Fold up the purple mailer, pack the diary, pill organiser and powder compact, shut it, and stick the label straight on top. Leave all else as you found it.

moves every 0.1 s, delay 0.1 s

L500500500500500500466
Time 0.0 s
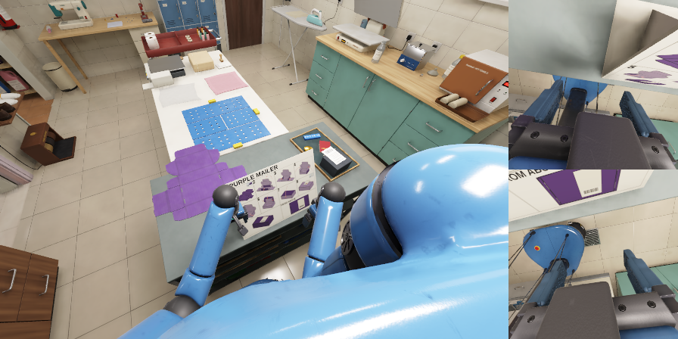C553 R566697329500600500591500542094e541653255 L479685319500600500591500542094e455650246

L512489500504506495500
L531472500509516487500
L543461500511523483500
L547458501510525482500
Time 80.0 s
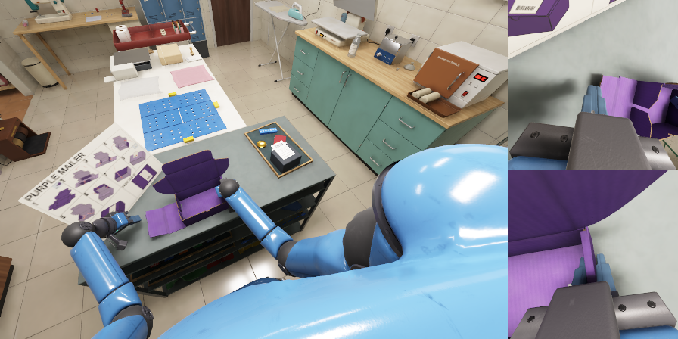C553 R464700372478583552589496544014e530651281 L377695328516582555581458540000e425649241

L505529504
L511506506
L518492509
L520483511500500500540
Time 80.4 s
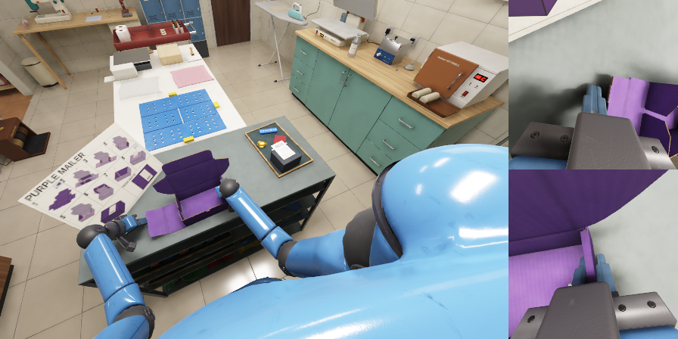C553 R464700372478583552589496545014e530651282 L382700331516582555581458540000e427650240

L517476509500500500540
L515474508500500500540
L515476508501500500540
L517479509502500501538
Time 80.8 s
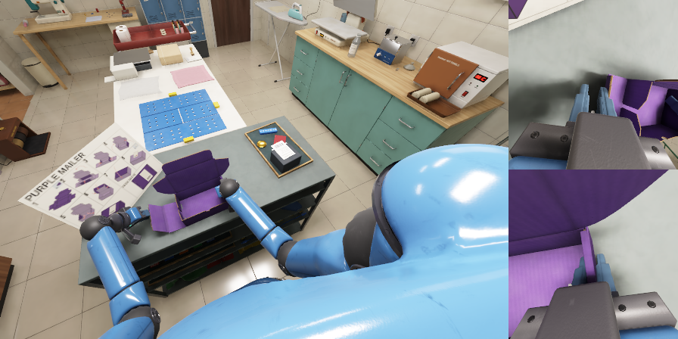C553 R464700372478583552590496544014e530651282 L389689334515582555581458540031e430650240

L523483511502500501500
L527488513502499500500
L528491514
L529493514501500500500
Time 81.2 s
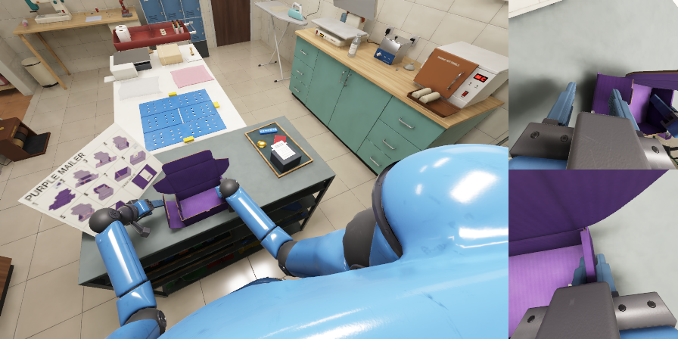C553 R464700372478583552590496544014e530651282 L400682339513581558581458540055e434651240

L529496515502500501500
L529500515
L528506514502500501500
L525512513502499502500
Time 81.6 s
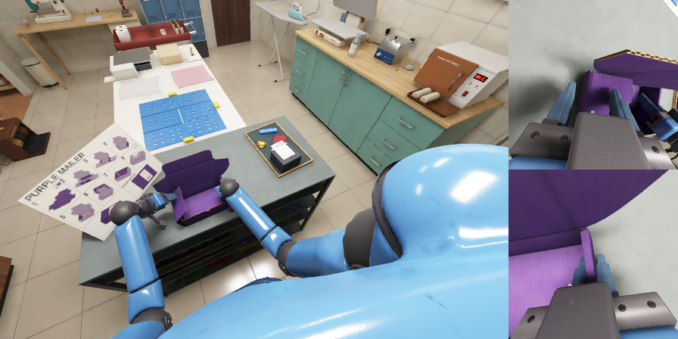C553 R464700372478583552590496544014e530651281 L414682346511579561581458540055e438652239

L519518509500499506500
L512522506498499512492
L505523503497499515500
L500521501496499517481
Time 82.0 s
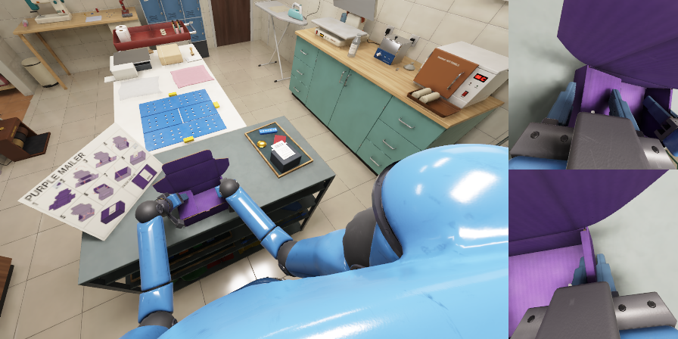C553 R464700372478583552590496544014e530651282 L418691348495581558587475542049e441652237

L494517499495499517500
L491516499495500515490
L491517501495500512493
L493514501495500509478
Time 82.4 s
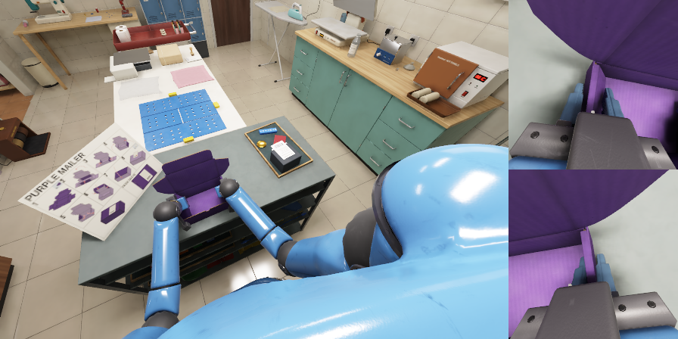C553 R464700372478583552590496544014e530651281 L416697348479582553590495544030e443652238

L494509499496500508500
L492509497496499507500
L492509497495499506500
hold
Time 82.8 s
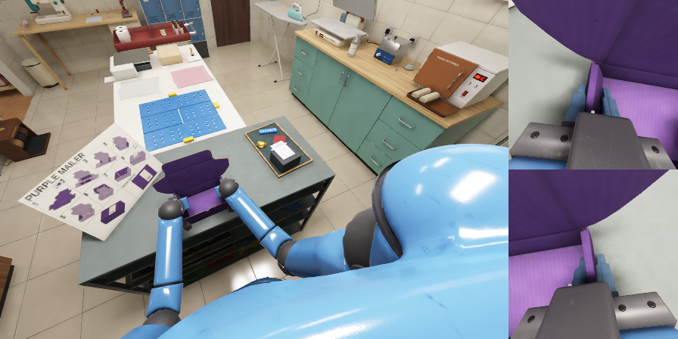C553 R464700372478583552590496544014e529651282 L415696348475581553590500543021e442652239

L494509498
L495510498
L496515499
L497522499
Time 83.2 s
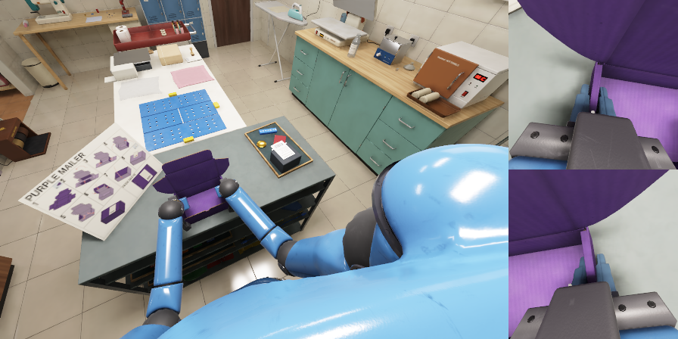C553 R464700372478583552590496544014e529651282 L414697348473581552590502543016e442652240

L497527499497499503494
L498527499
L498524499
L498521499
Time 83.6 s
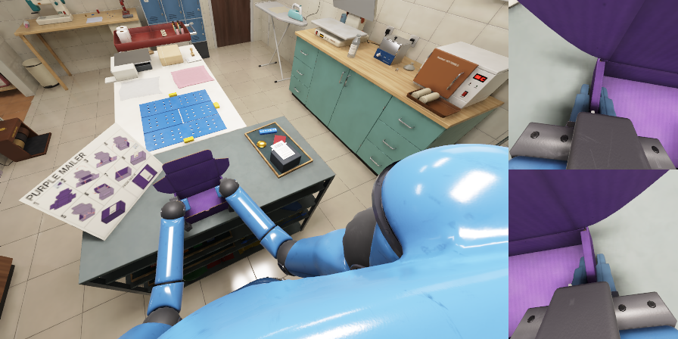C553 R464700373478583552590496544014e529651283 L414700349473582551590503543015e442652241

L497514500
R499503501 L497506500
R499497502 L498499500
R500491502 L498494500
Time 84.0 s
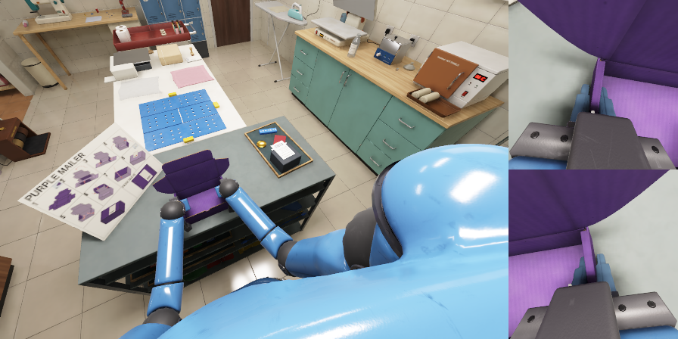C553 R464700371478583552590496544014e530651281 L414699347473582550590503544015e443652239

R500491501 L498493500
R501495499
R501498499 L500498499
hold
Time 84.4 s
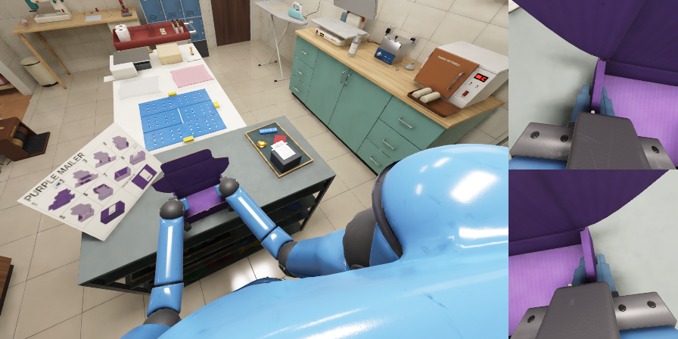C553 R464698372478582553590496544014e530652281 L414698347472582550590504544014e443652239

hold
hold
hold
R501499499
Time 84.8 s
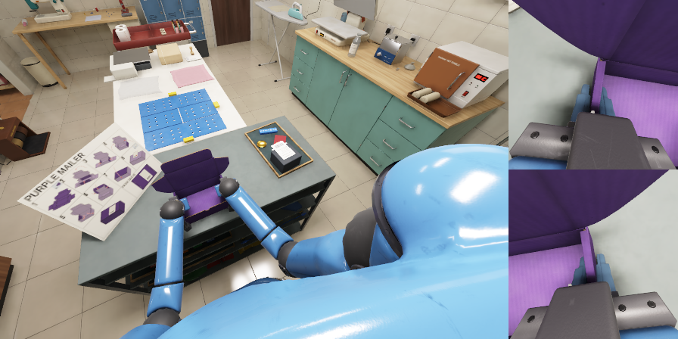C553 R464698371478582553590496544014e530652280 L414698347472582550590504544014e443652238

hold
hold
hold
R500506500 L499501500
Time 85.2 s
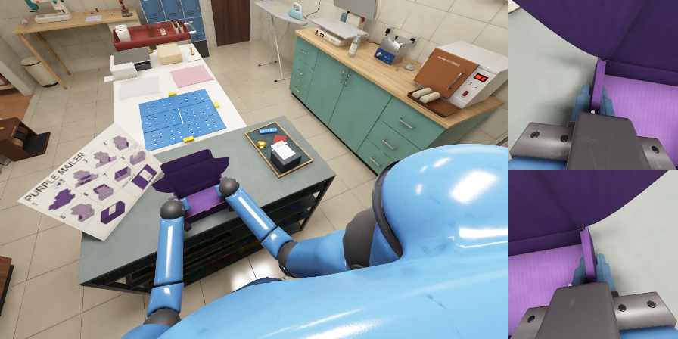C553 R464698371478582553590496544014e530652280 L414698347472582550590504544014e443652239

R499511501 L499502500
R499509501
R500505500501500498500 L500500500500500501500
L500501501
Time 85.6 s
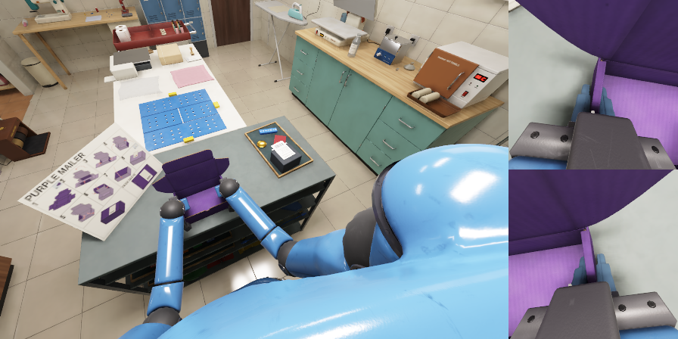C553 R464700372477582552589497545015e530651281 L414698347472582549590504544013e443652240

L500503501
L500507501
L500512500
L501516500
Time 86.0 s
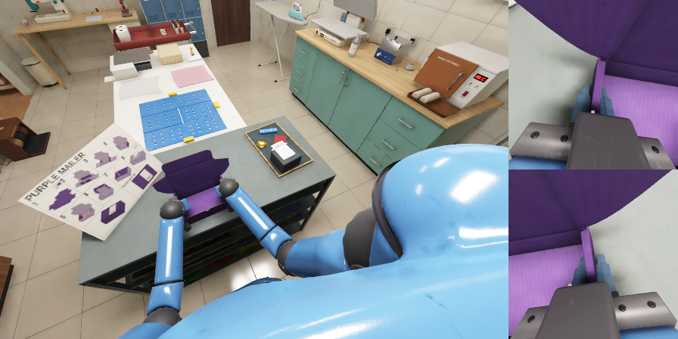C553 R464700372478583552590496544014e529651282 L414700348473582550590504543014e443652240

L501520499
L500522499
L500523498
L499523498
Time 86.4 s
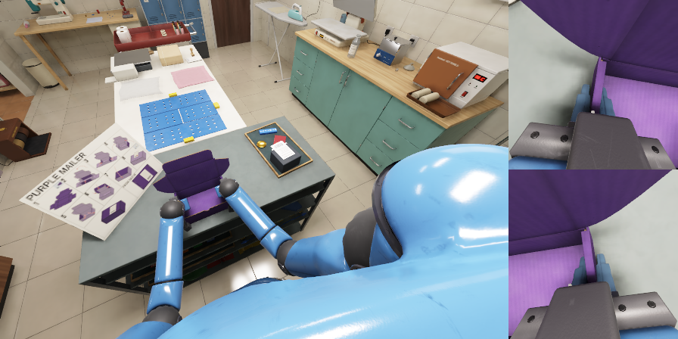C553 R464700373478583552590496544014e529651283 L414701349474583550590503543014e442652242

L499521499
L499513499
R499502502 L499504499
R499496502 L500497499
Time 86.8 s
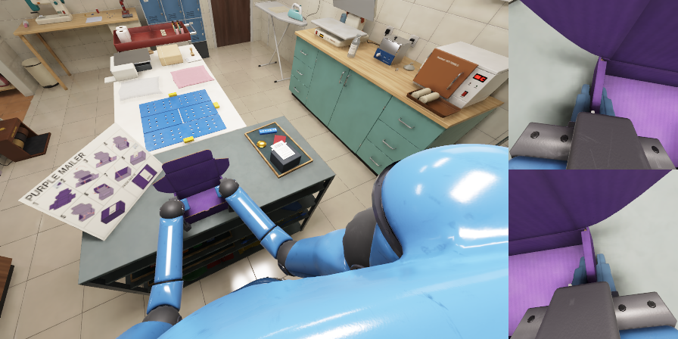C553 R464700372478583552590496544014e530651282 L414700348474583549590503543014e443652240

R499491502 L500491500
R500492500 L500491500
R501496499
hold
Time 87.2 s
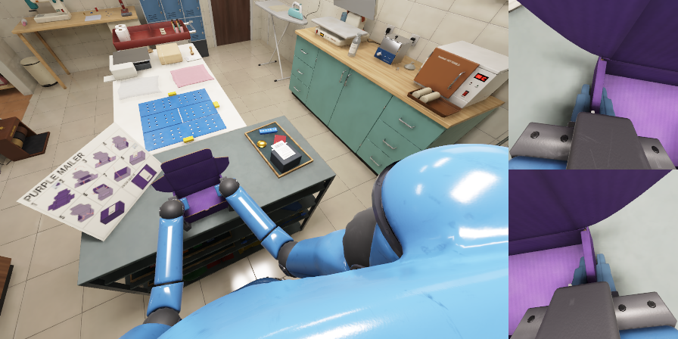C553 R464698372477582553590496544014e530652281 L414698347472582550590504544014e443652239

hold
B500499500
L500500500 B503494503
B507484509
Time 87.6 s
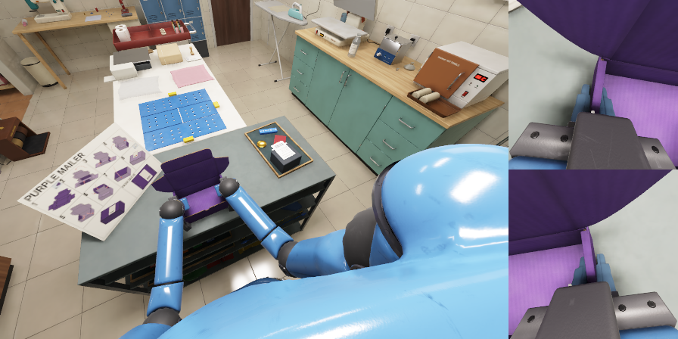C553 R464697372477582553589496544014e531652281 L415698348472582550590503544014e444652239

B512473516
B517463521
B521455525
B524449529
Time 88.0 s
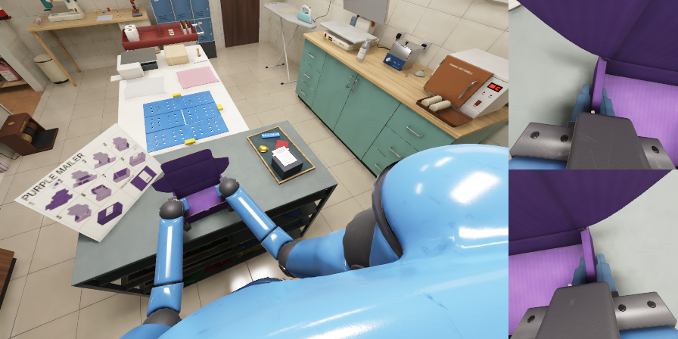C553 R464697372477582553589496544014e531652281 L414698348472582550590503544014e444652240

B526445532
B527443533
B526444533
B524444531
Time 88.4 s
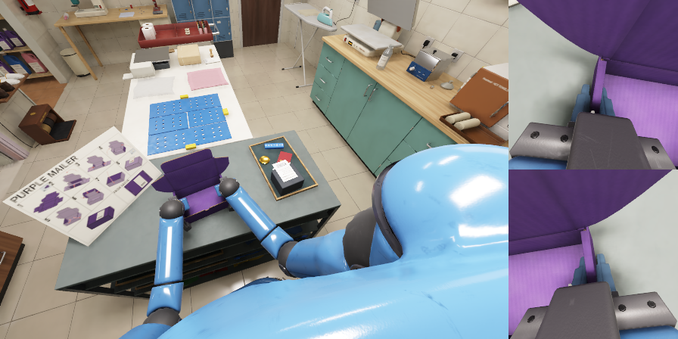C553 R460697372476581553590497544014e522652279 L410697347472582550590504544014e435652238

B522448528
B520457525
B517467521
B513477516
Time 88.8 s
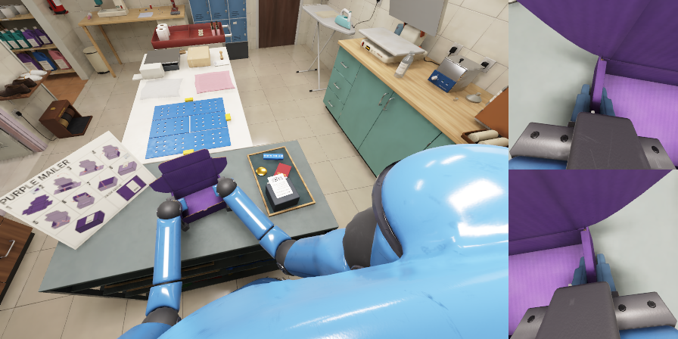C553 R459698371477582553589497544014e523651279 L409698347472582550590504544014e437652237

R497500497 B507487510
hold
hold
hold
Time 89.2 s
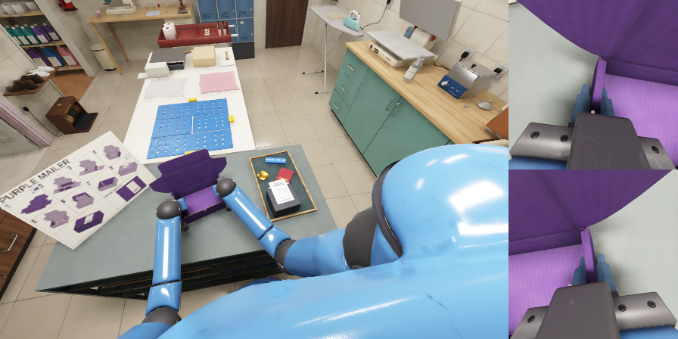C553 R459697372477582553590497544014e523651282 L409698347472582550590504544014e437652240

hold
hold
hold
hold
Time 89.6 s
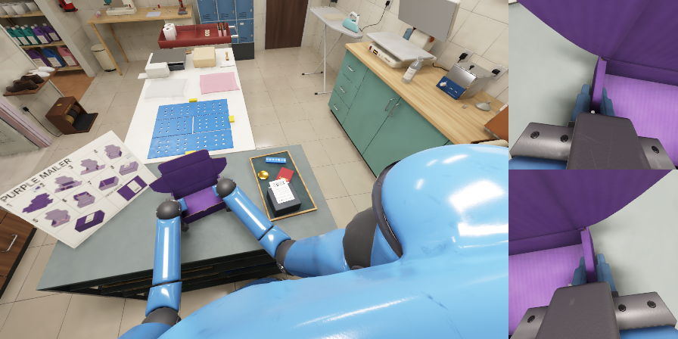C553 R459698372477582553590496544014e524651282 L409698347472582550590504544014e438652239

hold
hold
hold
R498508501500500500500 L498508501500500500500
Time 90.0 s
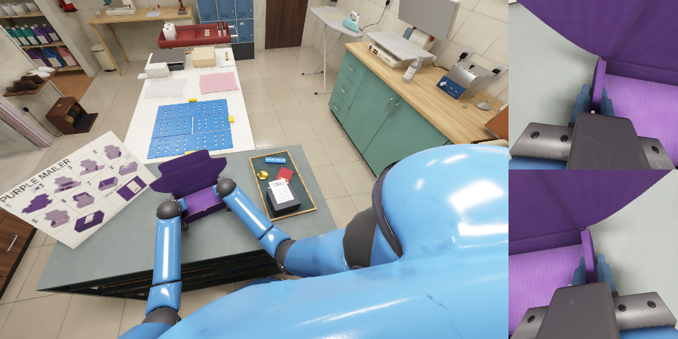C553 R459697372477582553590496544014e524651283 L409698348472582550590504544014e437652240

R498513501500500500522 L498514501500500500522
R499510501 L499511500
hold
hold
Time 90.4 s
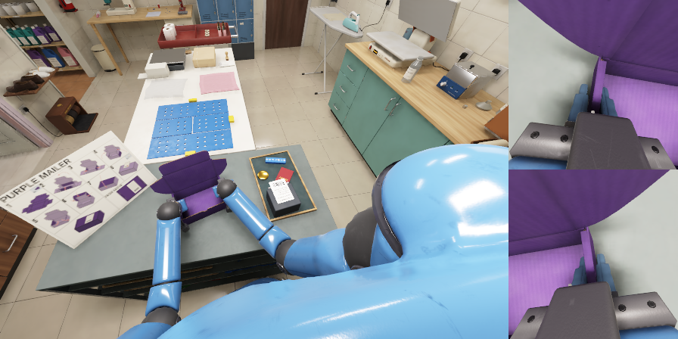C553 R459700372476582553590497544021e523651283 L409700348473582550590503544034e437652240

R499504501 L498505500
hold
hold
hold
R502486494 L502486494
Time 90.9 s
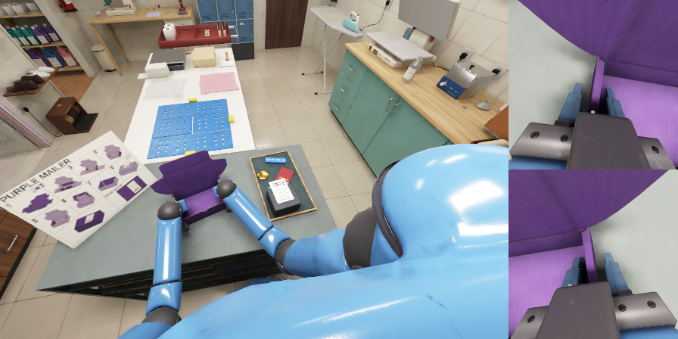C553 R459699372477582553590496544036e523651282 L410700347472582550590504544036e437652240

R505467487 L505468488
R506459485 L506459485
R510461487499501500500 L505462484501499499484
R528471496493507502500 L499475487503497493500
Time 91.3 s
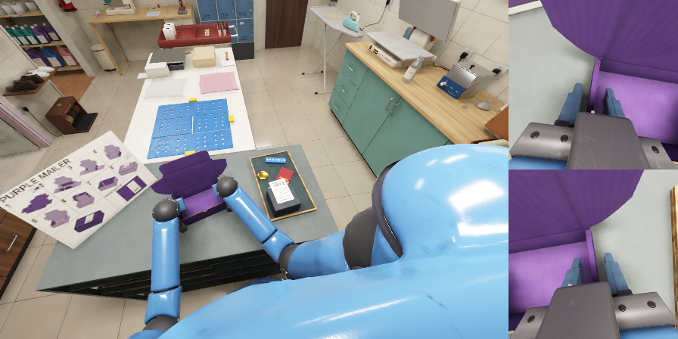C553 R463683366477582553590497544036e526653279 L412684341472582551590503544036e438653235

R548483507487514503540 L493489489506495487500
R556490513484517504540 L491495490507494484500
R558493516484518503540 L492496490506494483500
R559496519484518502540 L492495490506494483500
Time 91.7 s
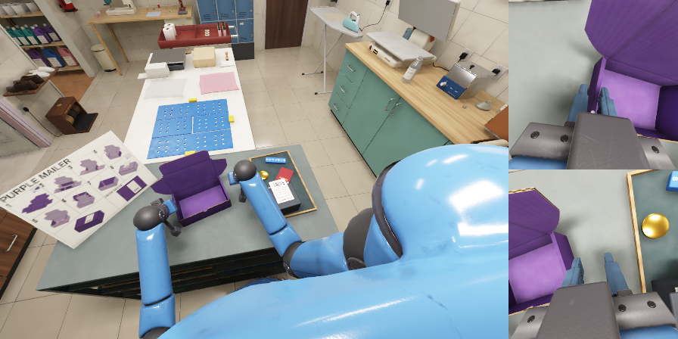C553 R486677370483591539597509521036e530652282 L410679336486581557584479551020e438654229

R558498521485519501540 L492495488505494483500
R558500522485519500535 L492494488505495483500
R558500523485519499500 L491494489504495483500
R557500523486520498500 L491496490503494483500
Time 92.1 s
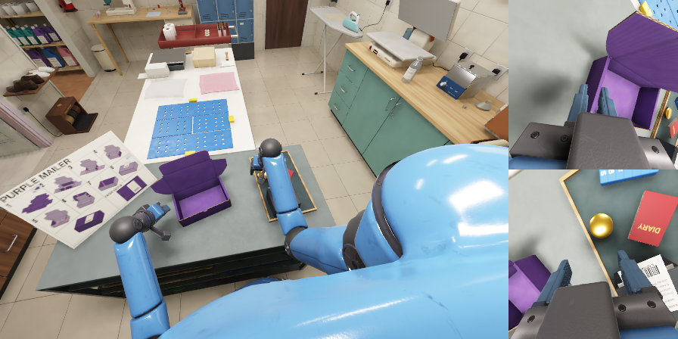C553 R512676379490597521599512491076e532649296 L407675330503578562570454555020e438654227

R555503522487520498500 L492496490503494483500
R549514519487520497500 L492495489502495482500
R539523515488519496500 L492494489502495482500
R521517508493512497500 L491494490501495482500
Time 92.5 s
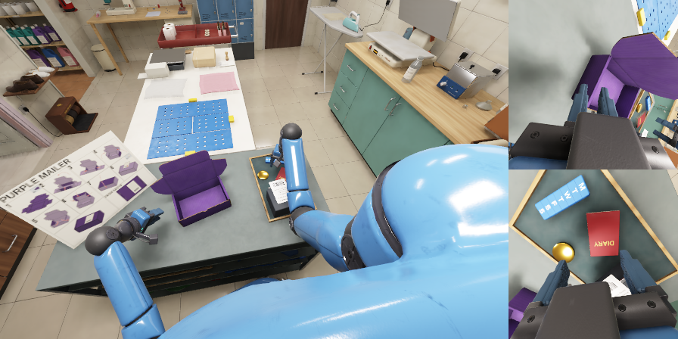C553 R535682388498600501591503458084e536643309 L404672324519572567547433558020e437654226

R506506503498504498500 L491493492501496482500
L492490497500496482500
L493490501499496483500
L495495502499498490500
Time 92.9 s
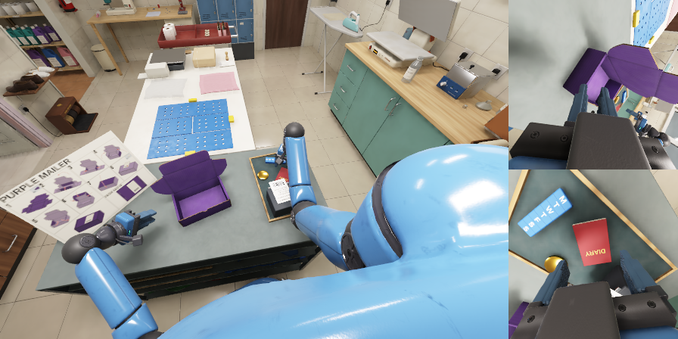C553 R536682388499600501590502457084e537643310 L401667323532566568527425560020e433654229

L498500502500500497500
hold
L499502501
hold
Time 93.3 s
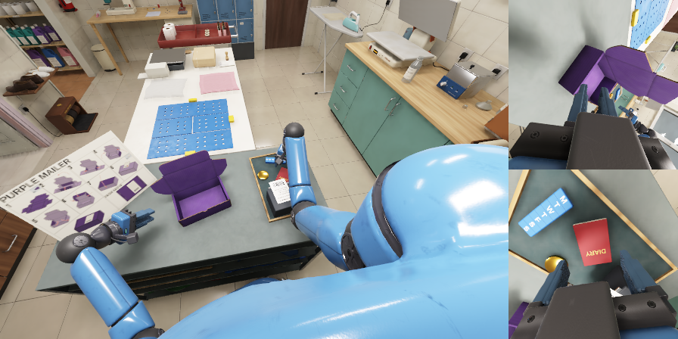C553 R536682388499600501590502457084e537643310 L401667323534565568525424560020e432653229

hold
R497502501 L497503501
R496502501 L496504501
hold
hold
